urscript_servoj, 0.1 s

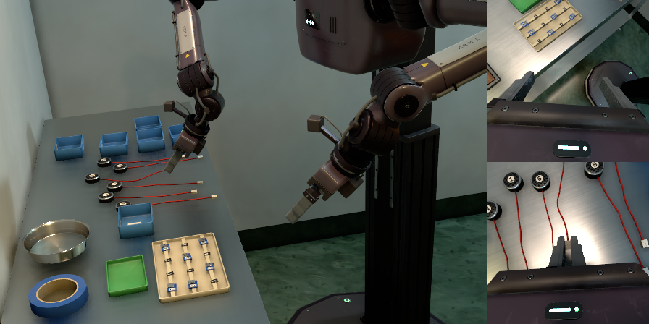R joints 77 56 -124 114 -48 -60 -3, 417 -308 40, 48 -34 -81, -60 -80 -1, 9. L joints 64 97 -85 120 -42 19 -131, 394 299 184, 26 -56 -79, -91 -42 1, 110. Torso joints 804. Base. Camera 1037 1222 792, -44 -80 -42, -86 51 -7
servoj([1.3436, 0.9806, -2.1599, 1.9966, -0.8307, -1.0440, -0.0540]) # right
rq_move(234) # right
servoj([1.1086, 1.6977, -1.4771, 2.0858, -0.7339, 0.3357, -2.2854]) # left
rq_move(0) # left
set_torso([0.804])
set_base([0.000, 0.000, 0.0000])

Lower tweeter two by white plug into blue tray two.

servoj([1.4232, 1.0703, -2.0505, 2.0628, -1.0336, -0.9692, -0.0108]) # right
rq_move(255) # right
